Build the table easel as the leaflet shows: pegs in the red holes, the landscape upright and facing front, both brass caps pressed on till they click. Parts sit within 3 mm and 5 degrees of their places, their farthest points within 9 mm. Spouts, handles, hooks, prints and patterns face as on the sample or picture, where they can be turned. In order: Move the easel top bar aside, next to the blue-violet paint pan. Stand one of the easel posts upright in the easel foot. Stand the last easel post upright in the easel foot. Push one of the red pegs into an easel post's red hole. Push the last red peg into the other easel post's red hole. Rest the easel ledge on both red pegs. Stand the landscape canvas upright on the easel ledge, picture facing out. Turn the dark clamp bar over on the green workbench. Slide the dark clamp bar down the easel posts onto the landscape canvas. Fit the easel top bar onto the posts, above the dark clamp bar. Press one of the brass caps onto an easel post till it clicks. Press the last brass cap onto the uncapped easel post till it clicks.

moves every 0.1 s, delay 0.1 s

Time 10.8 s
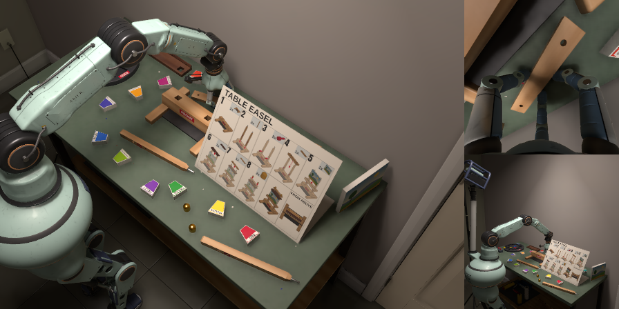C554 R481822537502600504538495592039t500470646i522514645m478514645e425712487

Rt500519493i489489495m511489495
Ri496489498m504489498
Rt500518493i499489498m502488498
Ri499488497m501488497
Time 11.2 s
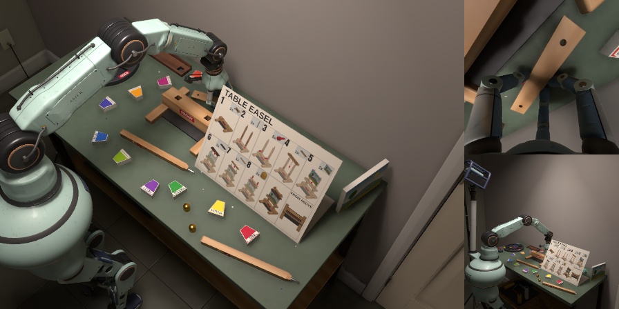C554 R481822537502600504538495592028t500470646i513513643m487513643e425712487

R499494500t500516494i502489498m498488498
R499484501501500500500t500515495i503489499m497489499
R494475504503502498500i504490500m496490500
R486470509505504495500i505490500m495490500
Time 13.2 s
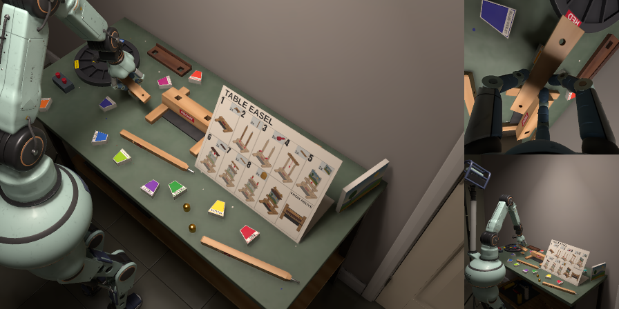C554 R406800537512596524572475565029t500469647i514512644m487512643e382666479

R450514491494507507500
R450513488493507506500
R451512485493507505500
R452512483493507504500
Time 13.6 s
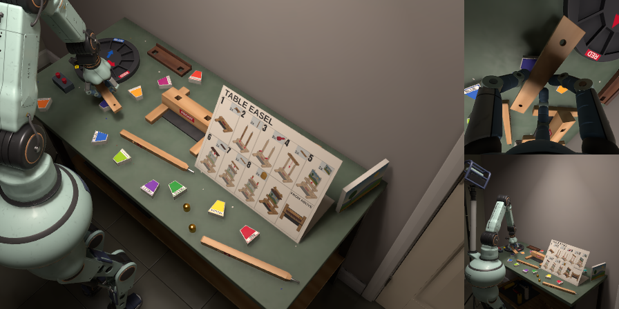C554 R384806532506599513581488558030t500470647i514513644m486513644e374667483

R454514481494507504500t500512496i499495498m501495498
R460518481494506503500
R472522485496504502500
R488524494498501501500i498494498m502494498
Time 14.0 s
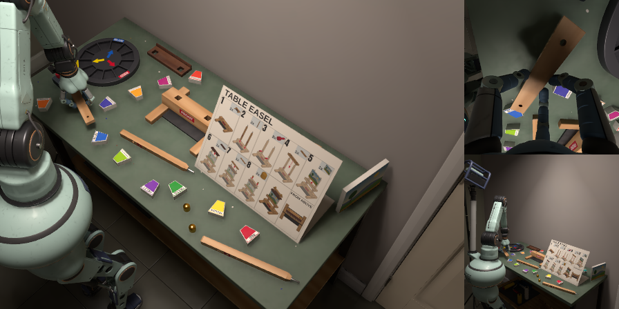C554 R364813523502600503587497550030t500470647i514513643m486513643e366670488

R497519498t500514495i496493498m504493498
R500509500m504493497
hold
Ri496493497
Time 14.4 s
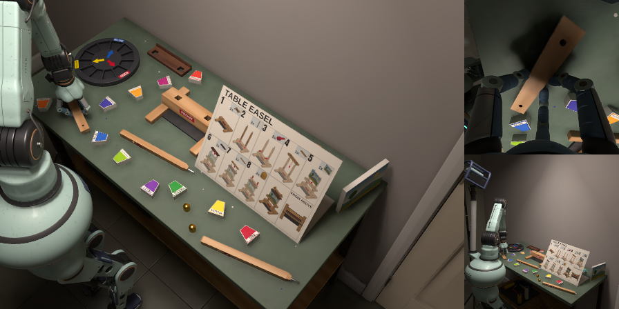C554 R361820522501600501587498549029t500470647i514513643m487513643e364675494

hold
hold
hold
hold
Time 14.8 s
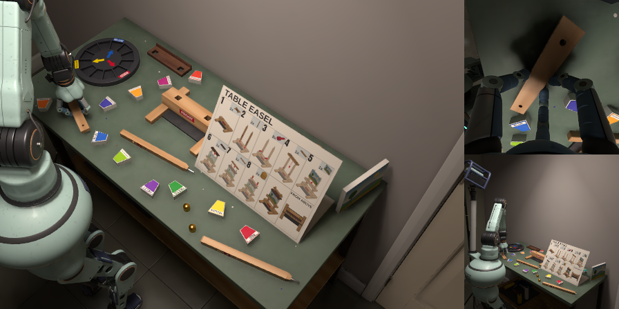C554 R361820522501600501587498549029t500470647i514513643m487513643e364675494

R500501500
R501503500i497494498m503493498
R501505500
R500506500
R500506500500501499500
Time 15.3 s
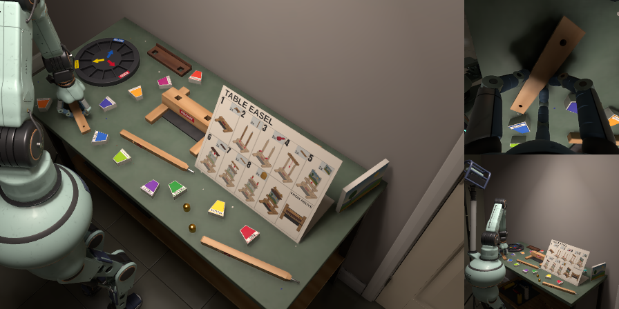C554 R361822522501600501587498549029t500470647i514513643m487513643e364676495

R500505500
R500499500500500500500t500513496i496492497
hold
hold
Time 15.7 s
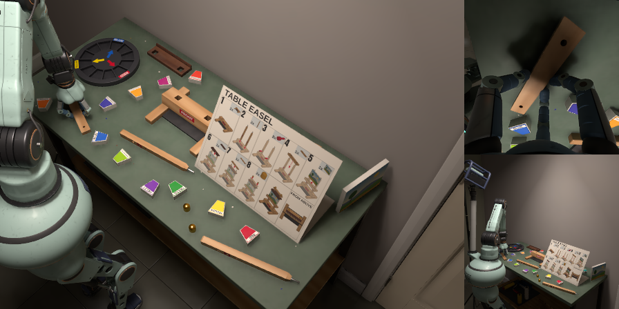C554 R361822522501600501587498549030t500471647i514514643m487514643e364676495

hold
hold
hold
Rt500507498i498495499m502495499
Rt500501500i500499500m500499500
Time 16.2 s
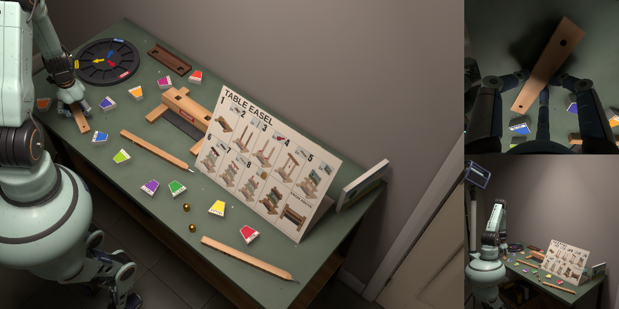C554 R361822522502600501587498549029t500471647i514514643m487514643e364676495

Rt500498500i502501500m498501500
Rt500496500i504502500m496502500
Rt500492499i512505501m488505501
Rt500490499i516505502m483506502
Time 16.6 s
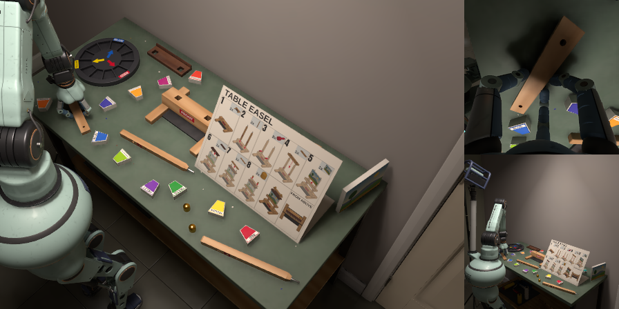C554 R361822522502600501587498549034t500468647i515515644m485515643e364676495

Rt500496500m486504502
Ri508502502m491502502
Ri504501501
Ri503500501m498500501
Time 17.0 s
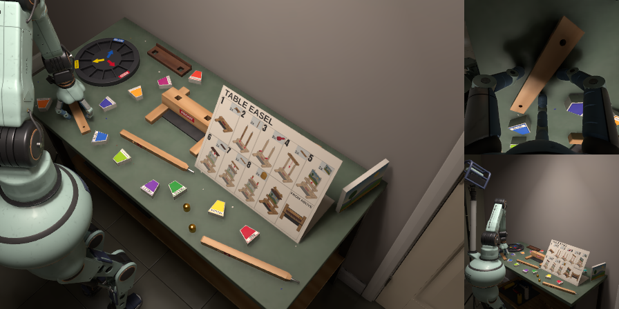C554 R361822522502600501587498549059t500461647i531520646m469520646e364676495

hold
hold
R500490500t500505500i496497500m504497500
R503479499501501500500t500505499i495497499m505496499
R517476495503506500500t500504500i496498500m503497500
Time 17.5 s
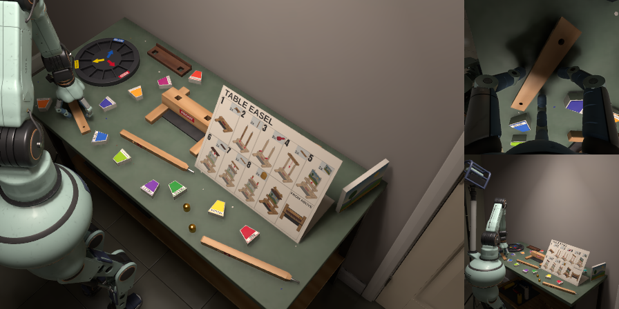C554 R361819522502600501587498549057t500464647i531518647m469519647e364675494

R533479490504512501500t500506499i493496498m507496498
R542484488505516501500t500499500i500500501m500500501
R546487486506517500500t500499500m499501500
R545491483506517500500i502501501
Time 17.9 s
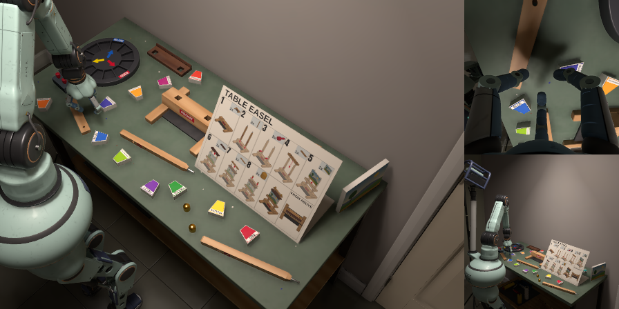C554 R376811518501600508595496531048t500467646i527516646m473516646e371667484

R546492481506518499500
R547493479506517498500
R547494478505517498500
R547495478504517498500
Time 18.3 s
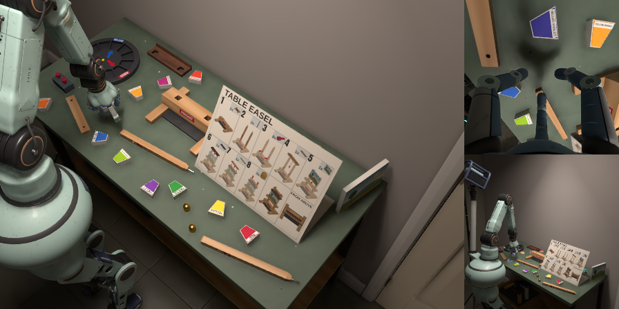C554 R396808509506598517600493504051t500466646i528517647m471517646e381663475

R546496477503516497500
R547498475503516497500
R548499473503517496500
R548500470503517496500
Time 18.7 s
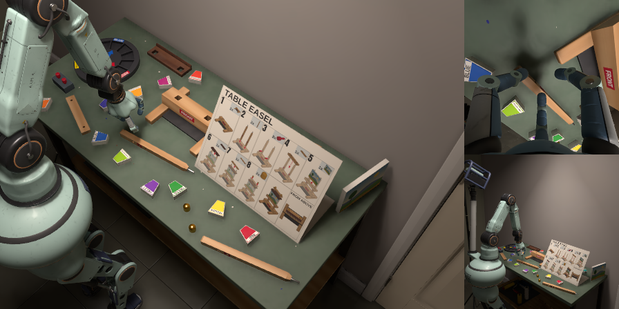C554 R415807500514597520597491479051t500466646i528516647m471517646e390663469

R546501467502517496500
R543502465502518496500
R541501465503518496500
R537500464503518496500
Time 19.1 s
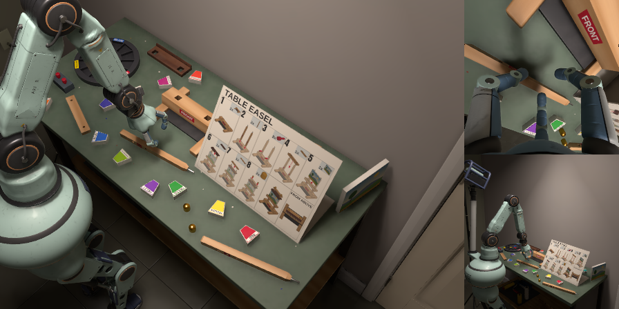C554 R434808486524595519587487453051t500466646i528516647m471517646e399664462

R533499464502518495500
R531499464502518495500
R530498463502518496500
R528498461501518496500
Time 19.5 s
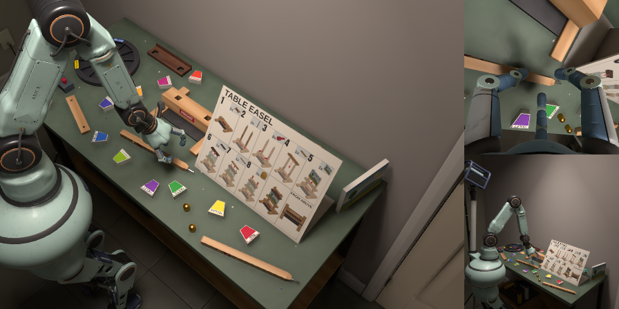C554 R449807470534593515571485431051t500466646i528516647m471517646e406665455

R528498459501519496500
R527498458500519498500
R527498457500519499500
R528498456500519501500
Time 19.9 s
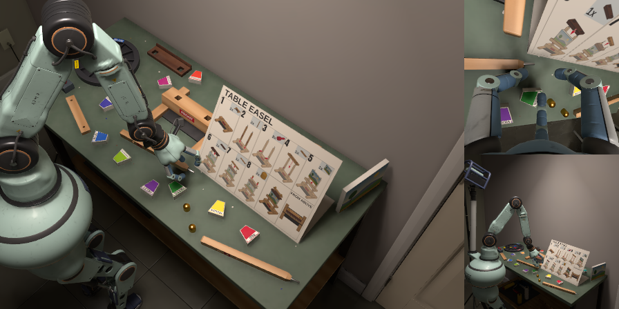C554 R461806452541591506548484414051t500466646i528516647m471517646e410666447

R528499456501518503500
R528500457501518504500
R528501457501517506500
R527501457502517507500
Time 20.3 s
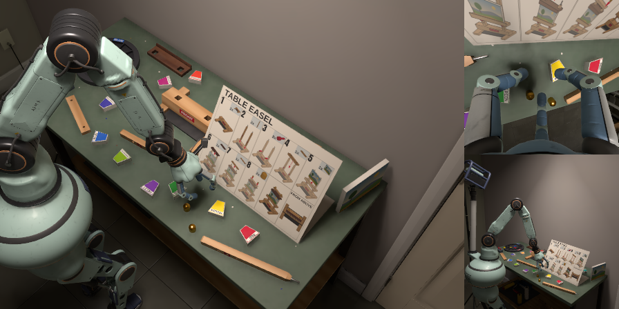C554 R474806433536593497523487404051t500466646i528516647m471517646e415668439

R526501457503517507500
R524502458504516507500
R524503460505516507500
R523503462507516507500
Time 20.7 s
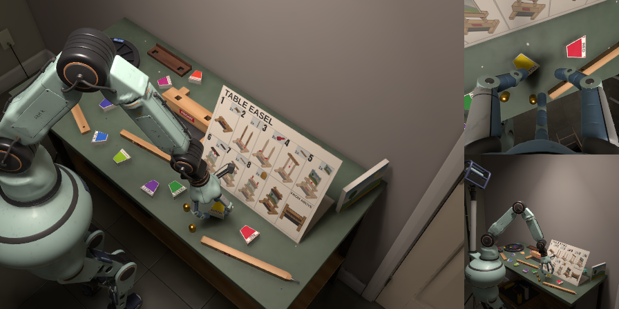C554 R485807415524597495500494400051t500466646i528516647m471517646e422672429

R521503463507516507500
R520503463508515507500
R519503464509514506500
R517504465509514505500
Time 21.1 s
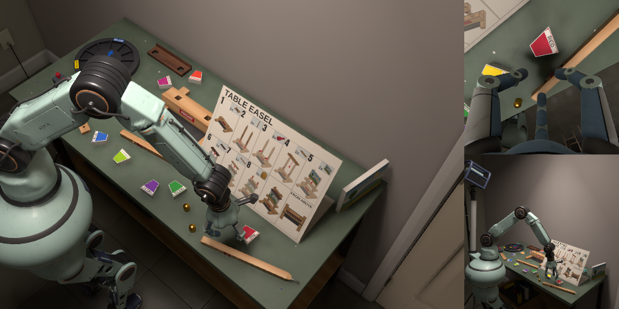C554 R494808399512599502476505403051t500466646i528516647m471517646e429681418

R514506467509513505500
R510509475508509503500
R507513483506506502500
R503509492502503501500
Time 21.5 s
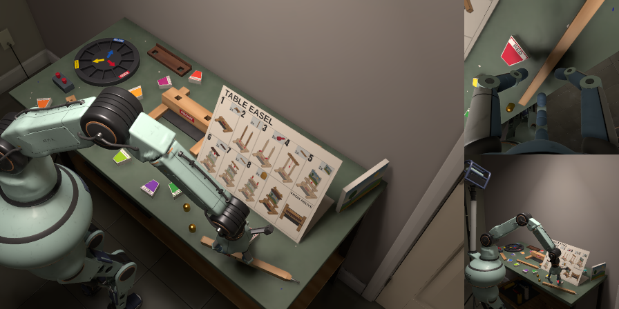C554 R499812387507599513460515409051t500466646i528516647m471517646e435691406

R501504497
R500500500500500499500
R500500500
hold
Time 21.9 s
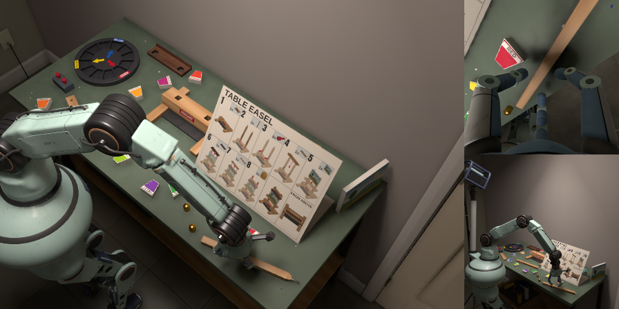C554 R500813386507599514458516411051t500466646i528516647m471517646e436694404

hold
hold
R498506501
R497513502500501501500
R497516502
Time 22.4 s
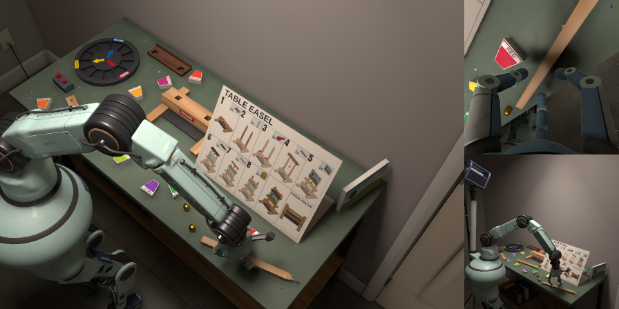C554 R500814386507599514458516410051t500466646i528516647m471517646e436695404

R499514500
R499514500
R500511500
R500507500
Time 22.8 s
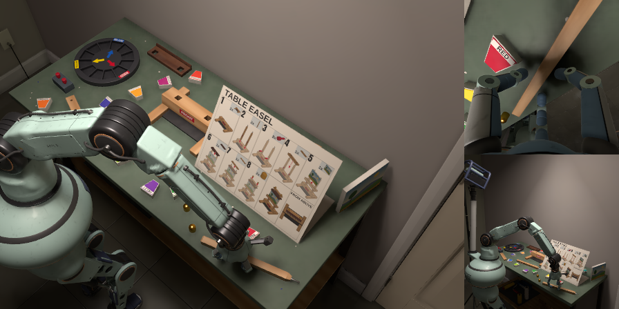C554 R499821386506599514458516411051t500466646i528516647m471517646e438698404

Ri501500500
hold
Rm500500501
Rt500505500i496498500m504498501
Rt500511500i490495500m509495500
Rt500511500i490495500m510495500
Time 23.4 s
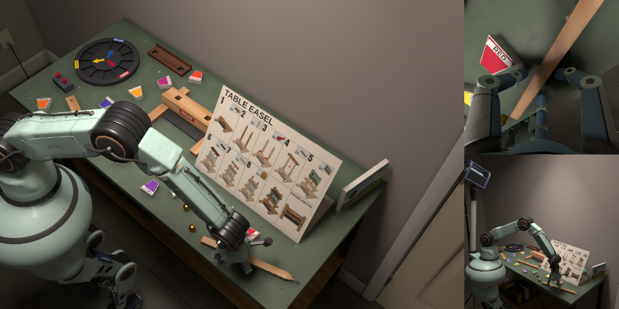C554 R499822386506599514458515411049t500467646i528516646m472516646e438699403

Rt500511500i490494500m510494500
Rt500502499i497498499m503499499
Rt500508496i489494495m510494495
Rt500517491i481488487m519489488
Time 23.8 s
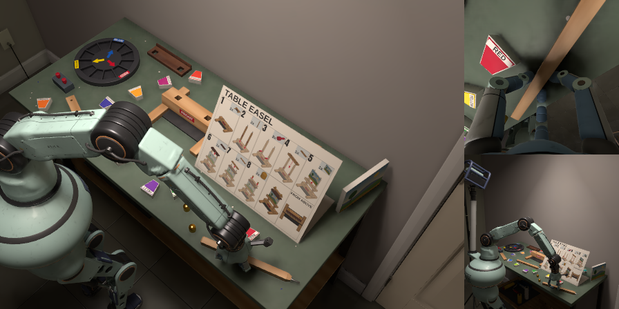C554 R499822386506599514458515411028t500478647i518511647m481511646e439699403

Rt500521489i477486484m522486485
Ri485486489m515487490
Rt500521490i487486490m512488491
Rm511489493
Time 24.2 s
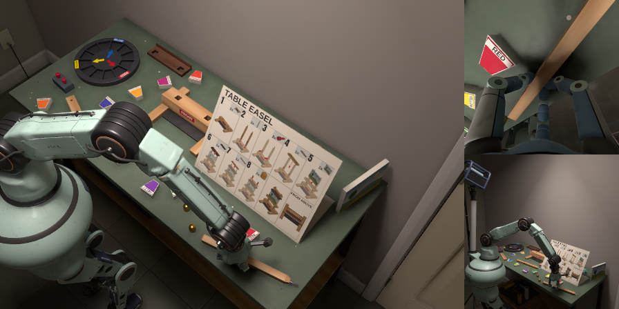C554 R499823386506599514458516411013t500479645i506510641m493508640e439699403

hold
Rt500516493i495489495m505492497
R500498500t500515494i496489496m504492497
R500489502
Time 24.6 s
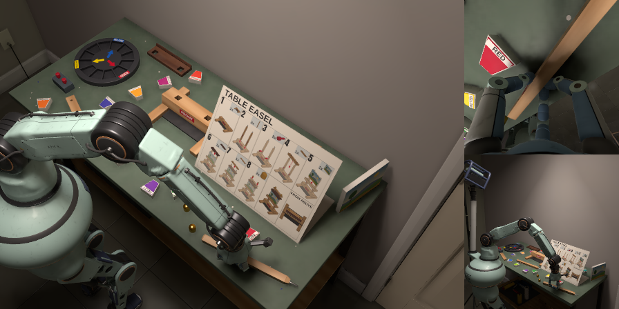C554 R499823386506599514458516411013t500479645i506510641m493509641e439699403

R501479505500500499500m504492496
R503470515502502496500t500515493i496489496m503492497
R505464526503505493500
R506462532504507491500t500517492i494488494m505491495
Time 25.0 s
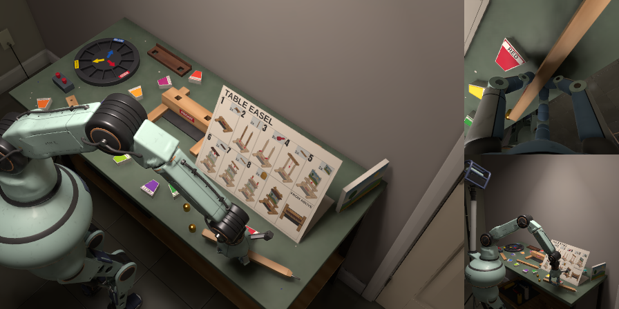C554 R499814390509598515457518412013t500479646i506509642m493509642e436693406

R506461536505507491500t500518491i493487493m507490494
R505461536505508491500t500519491i493487492
R504462536505509491500t500518491i493487493
R503460536506509491500i494487493m506490495
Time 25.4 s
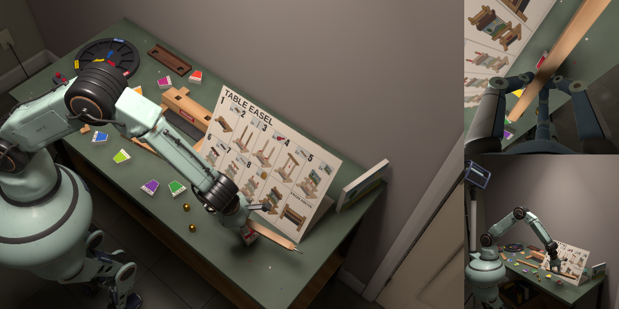C554 R502797405524595519450529418013t500479646i506509642m493509641e427679415

R503460536507509491500
R503461535507509491500
R504460535507508492500
R504459536508508492500
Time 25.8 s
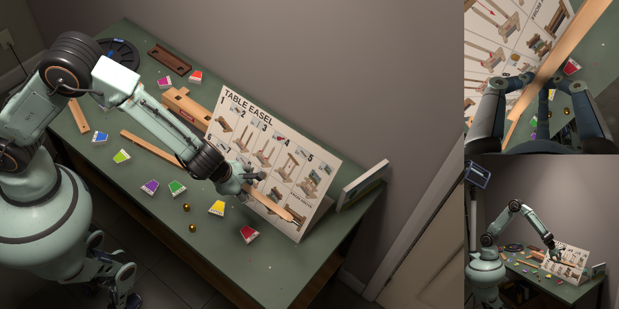C554 R504780420540589523444544429013t500479646i506509642m493508641e415667423

R504460536508507492500i495486493m505490495
R506461537508507492500
R507462538508506492500
R506465538507505493500
